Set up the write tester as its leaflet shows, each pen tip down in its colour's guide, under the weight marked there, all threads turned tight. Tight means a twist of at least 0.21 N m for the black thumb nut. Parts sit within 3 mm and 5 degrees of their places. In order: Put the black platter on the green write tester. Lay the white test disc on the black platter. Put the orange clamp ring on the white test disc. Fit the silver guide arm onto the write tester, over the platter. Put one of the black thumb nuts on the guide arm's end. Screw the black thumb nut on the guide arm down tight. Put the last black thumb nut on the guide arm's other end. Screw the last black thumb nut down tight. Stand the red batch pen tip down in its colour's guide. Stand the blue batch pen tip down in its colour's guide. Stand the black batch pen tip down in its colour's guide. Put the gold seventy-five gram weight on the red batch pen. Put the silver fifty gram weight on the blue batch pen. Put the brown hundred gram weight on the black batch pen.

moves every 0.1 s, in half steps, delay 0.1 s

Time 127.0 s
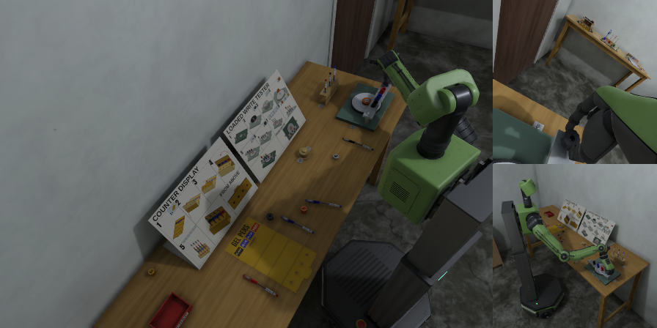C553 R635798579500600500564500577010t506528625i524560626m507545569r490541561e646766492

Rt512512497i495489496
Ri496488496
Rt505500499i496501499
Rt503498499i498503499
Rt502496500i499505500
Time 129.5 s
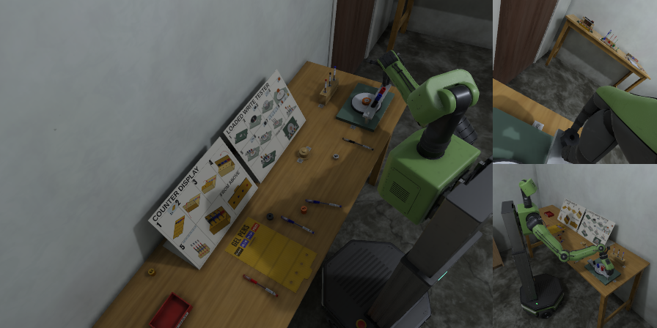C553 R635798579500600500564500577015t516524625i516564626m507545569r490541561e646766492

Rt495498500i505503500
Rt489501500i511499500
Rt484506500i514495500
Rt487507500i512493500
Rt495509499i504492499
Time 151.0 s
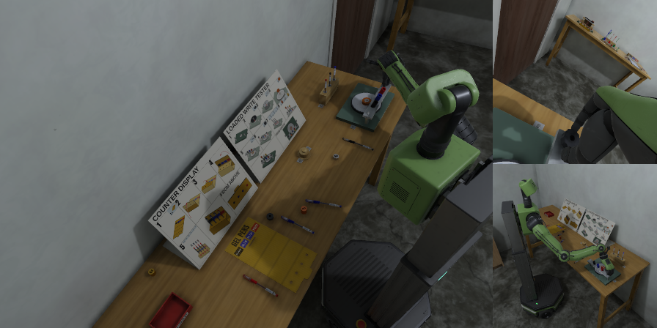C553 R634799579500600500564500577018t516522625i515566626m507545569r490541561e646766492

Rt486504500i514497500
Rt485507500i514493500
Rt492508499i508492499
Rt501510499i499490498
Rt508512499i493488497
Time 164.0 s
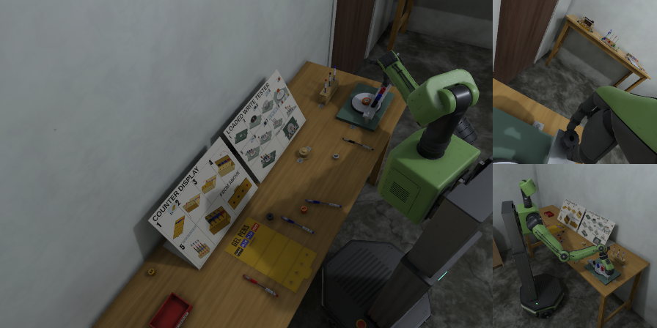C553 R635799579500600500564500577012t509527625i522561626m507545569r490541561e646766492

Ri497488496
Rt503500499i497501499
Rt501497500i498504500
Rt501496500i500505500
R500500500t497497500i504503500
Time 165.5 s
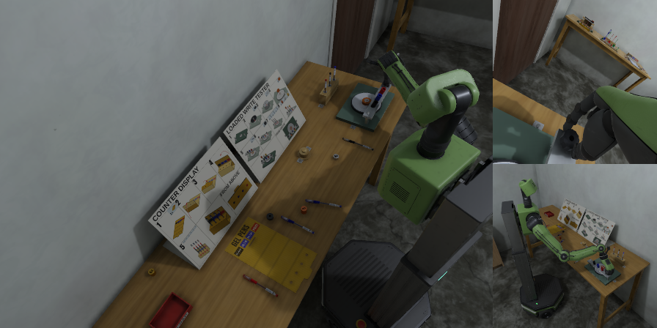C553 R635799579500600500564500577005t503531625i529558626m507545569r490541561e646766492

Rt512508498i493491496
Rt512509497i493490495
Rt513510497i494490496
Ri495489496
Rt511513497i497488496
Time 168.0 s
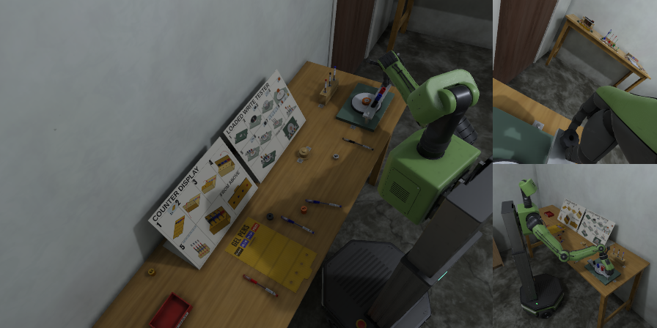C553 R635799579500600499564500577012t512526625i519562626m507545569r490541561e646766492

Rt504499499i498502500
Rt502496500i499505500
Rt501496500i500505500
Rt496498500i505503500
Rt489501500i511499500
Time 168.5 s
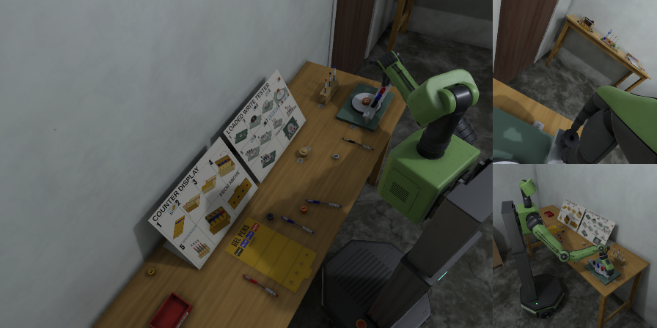C553 R635799579500600500564500577019t516522624i516567626m507545569r490541561e646766492

Rt485506500i514495500
Rt487507500i512493500
Rt495509500i504492500
Rt504511499i497489498
Rt509513498i492487496
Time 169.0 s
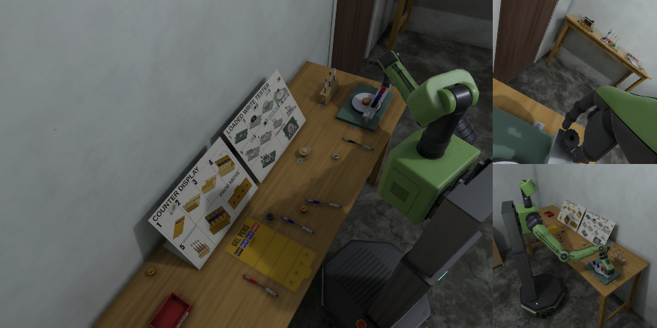C553 R635799579500600500564500577007t500530625i531559626m507545569r490541561e646766492

Rt511508500
Rt510507500
Rt511507499i494491496
Rt511508498i493491496
Rt512508498i493491496
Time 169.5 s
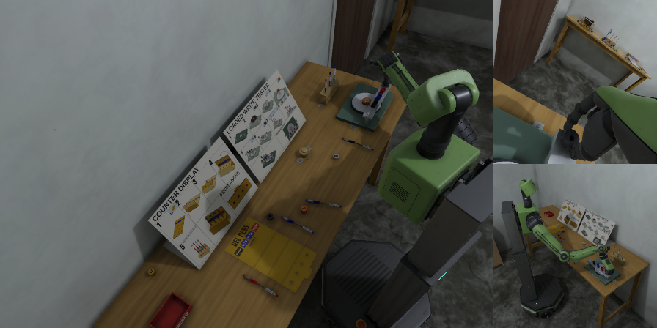C553 R635799579500600500564500577007t504530625i527558626m507545569r490541561e646766492

Rt512510497i493490496
Rt512511497i494490496
Rt511512496i495489496
Rt510514496i497488496
Rt504500500i497501500
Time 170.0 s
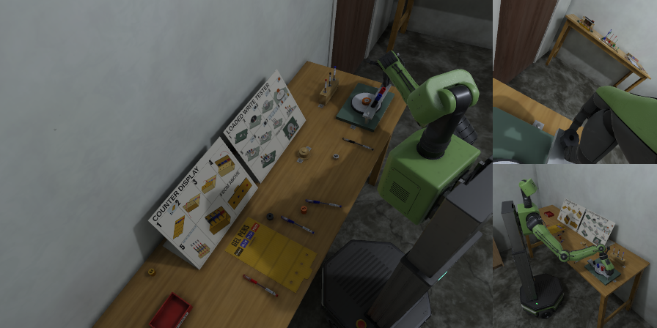C553 R635799579500600499564500577013t513525625i517562626m507545569r490541561e646766492

Rt502497500i499504500
Rt501496500i500505500
Rt498497500i503504500
Rt492500500i509501500
Rt486504500i514496500
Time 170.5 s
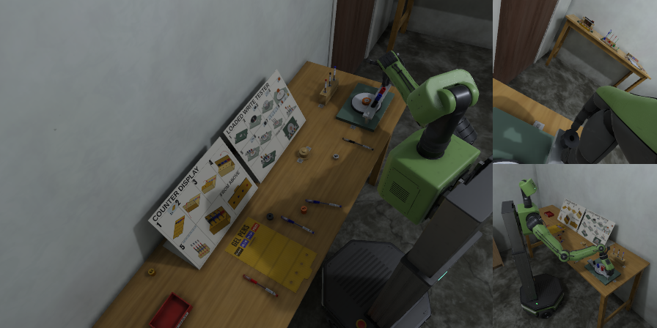C553 R635799579500600500564500577020t514521625i517567626m507545569r490541561e646766492

Rt485508500i513493500
Rt492509499i507492499
Rt501510499i499491498
Rt508512499i494488497
Rt510512499i493488497
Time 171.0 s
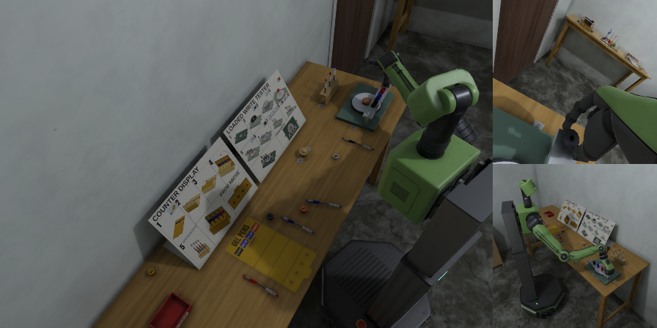C553 R635799579500600500564500577005t501532624i530557625m507545569r490541561e646766492

Rt510507499i494491497
Rt511507499
Ri493491496
Rt511508498i493491496
Rt512509498i493491496
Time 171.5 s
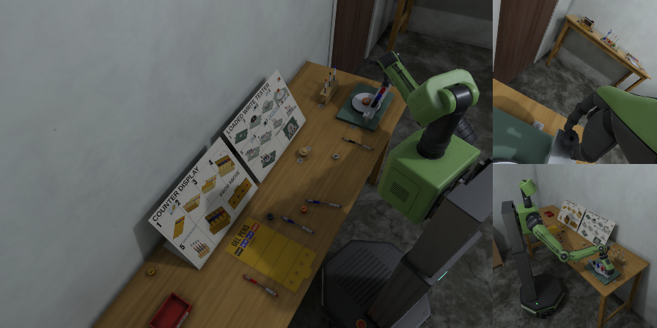C553 R635799579500600500564500577008t504529625i526559626m507545569r490541561e646766492

Rt512511497i494490496
Rt512512497i495489496
Rt511513496i496488496
Ri498488496
Rt503499499i498503500
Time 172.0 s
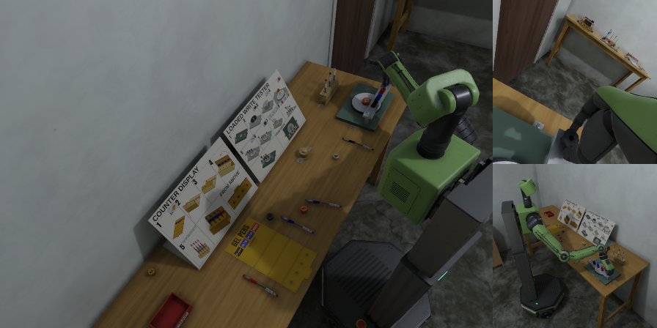C553 R635799579500600499564500577013t514525625i517562626m507545569r490541561e646766492

Rt501496500i499506500
Rt500496500i501505500
Rt494499500i506503500
Rt488502500i512498500
Rt484506500i514494500
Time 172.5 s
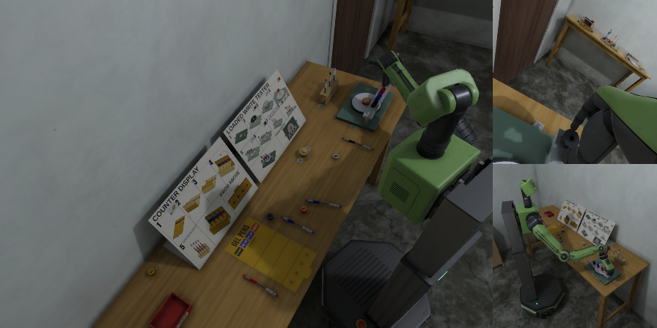C553 R635799579500600500564500577019t512521625i519567626m507545569r490541561e646766492

Rt489508500i510492500
Rt498510500i503491499
Rt506512499i496489497
Rt510513498i493487496
Rt510508499i493490497
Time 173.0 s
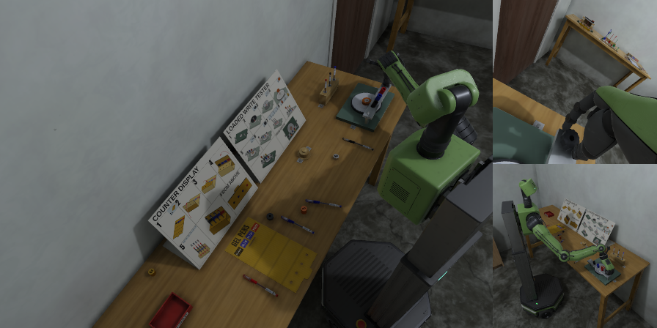C553 R635799579500600499564500577004t502532625i530557625m507545569r490541561e646766492

Rt510507499
Rt511507499i494491496
Rt511508498i493491496
Rt512509498i493491496
Rt512510497i493491496
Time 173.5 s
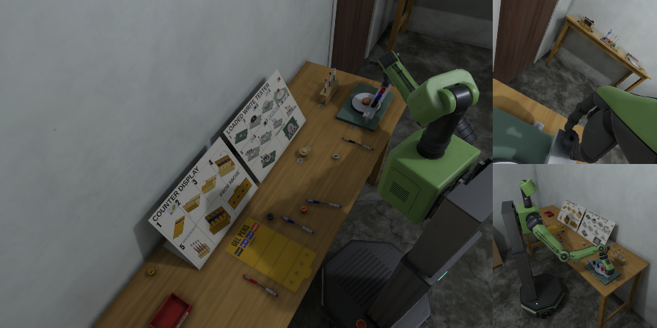C553 R635799579500600500564500577009t506528625i525559626m507545569r490541561e646766492

Rt512512497i494490496
Rt511513496i495489496
hold
Rt503500499i497501500
Rt502497500i499505500
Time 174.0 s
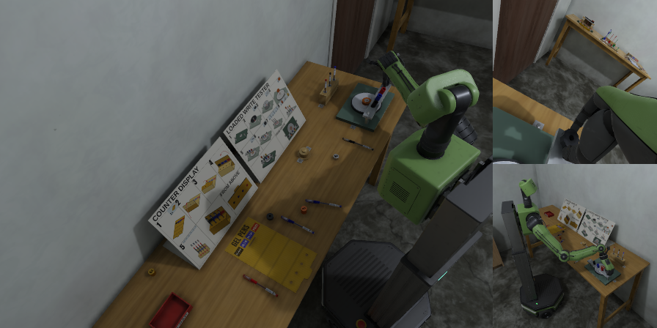C553 R635799579500600499564500577013t515525625i516562626m507545569r490541561e646766492

Rt501496500i500505500
Rt497498500i504504500
Rt490501500i510500500
Rt485505500i514495500
Rt486507500i513493500
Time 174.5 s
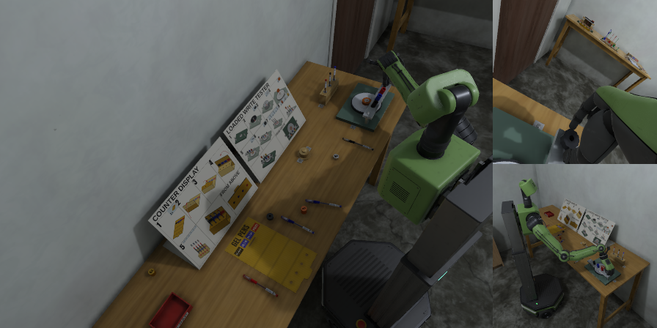C553 R635799579500600500564500577019t510522625i523567626m507545569r490541561e646766492

Rt494508499i506492499
Rt503511499i498490498
Rt509513499i493487497
Rt511509500i493490497
hold
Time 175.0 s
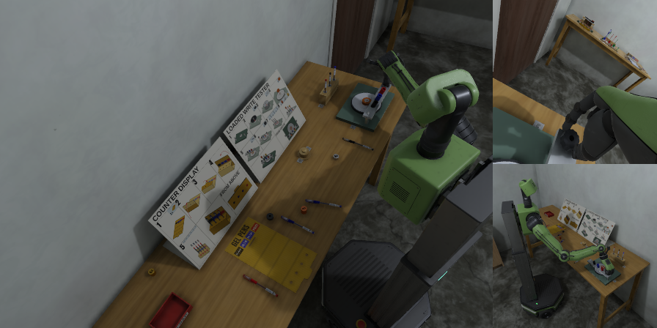C553 R635799579500600500564500577004t502532624i530557626m507545569r490541561e646766492

Rt510507499i493491496
R500502500t510508498
Rt511509498i493491496
Rt512510497i493490496
Rt512511497i493490496
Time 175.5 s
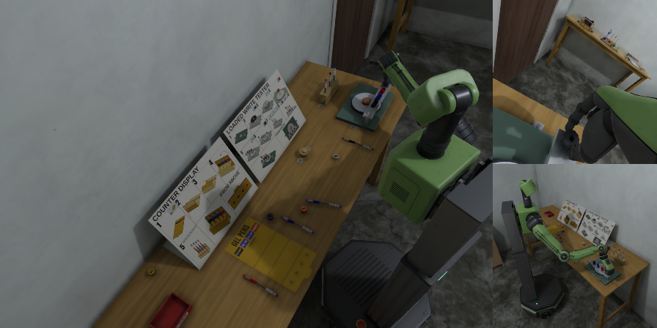C553 R635799579500600500564500577009t506528625i525560626m507545569r490541561e646766492

Rt512512496i495489496
Ri496488496
Rt505500500i497501500
Rt503498500i498503500
Rt502496500i500505500
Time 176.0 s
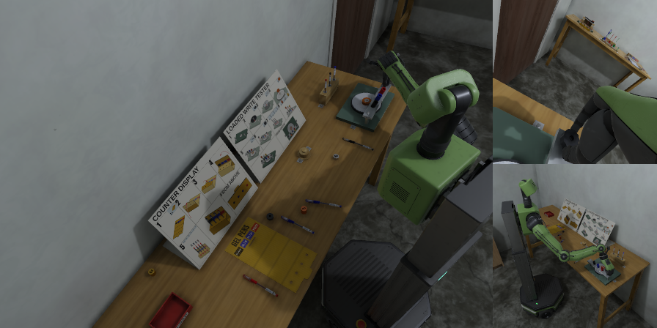C553 R635799579500600500564500577015t515524625i515563626m507545569r490541561e646766492

Rt499497500i502504500
Rt492499500i507502500
Rt486503500i512497500
Rt485507500i514494500
Rt490508499i509493499
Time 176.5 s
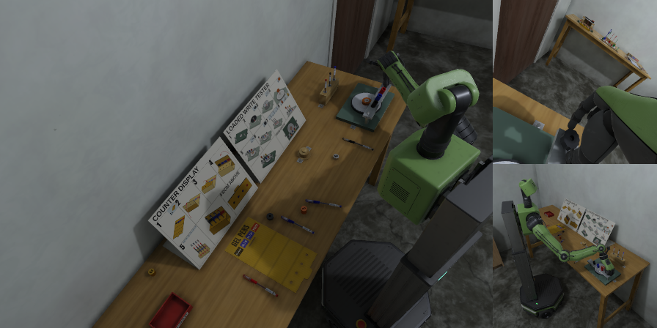C553 R635799579500600499564500577017t505523625i525565626m507545569r490541561e646766492

Rt499510499i501491498
Rt507512499i495488497
Rt510513499i493487497
Rt511508500i494490498
Rt511507499i494491497
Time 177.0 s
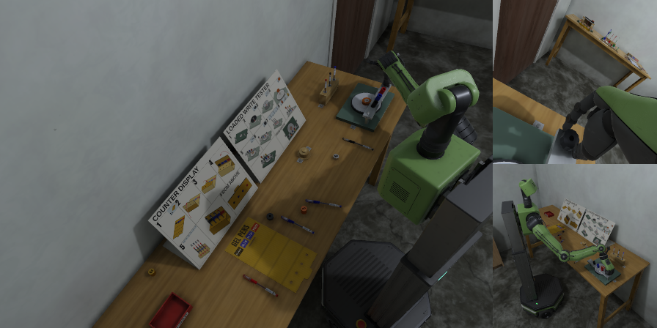C553 R635799579500600500564500577004t502532624i529557626m507545569r490541561e646766492

Rt511507499i493491496
Rt512507498
Rt513508498i493491496
Rt514509497i494490495
Rt514510497i494490495
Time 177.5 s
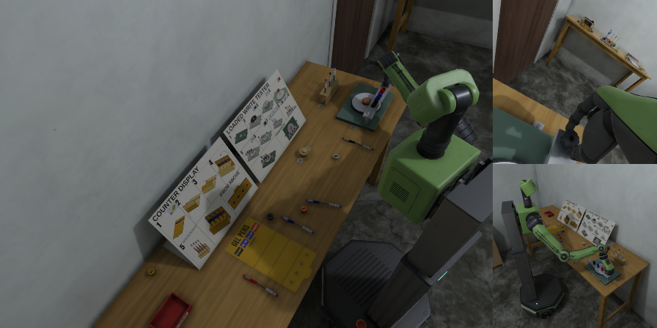C553 R635799579500600500564500577008t505529624i523560626m507545569r490541561e646766492

Rt514511497i495489496
hold
Rt509497500i497503500
Rt508494500i498506500
Ri499506500
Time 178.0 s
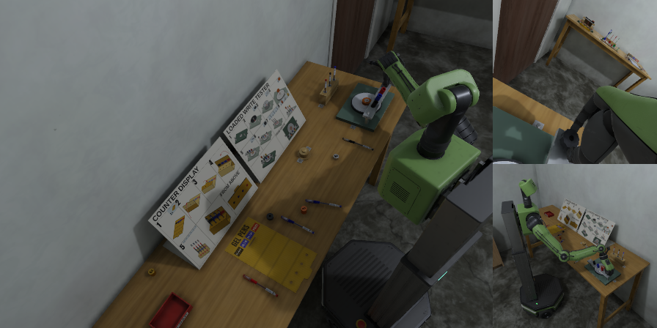C553 R635799579500600499564500577014t510525624i516563625m507545569r490541561e646766492

Rt498498500i505503500
Rt489502500i511499500
Rt485506500i515494500
Rt487507500i512493500
Rt496508500i505492499
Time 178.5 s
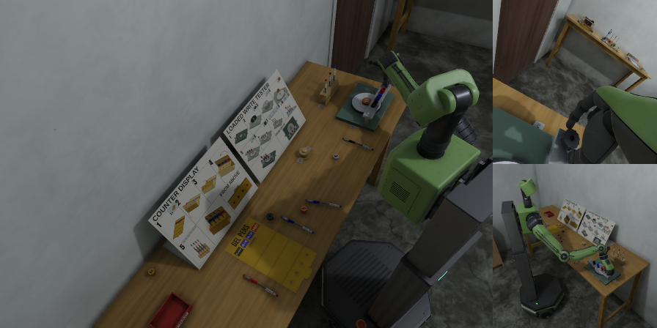C553 R635799579500600500564500577014t503525624i529564626m507545569r490541561e646766492

Rt504511500i496489498
Rt509513499i492487497
Rt511508500
Ri494491497
Rt511508499
Rt511508498i494491496
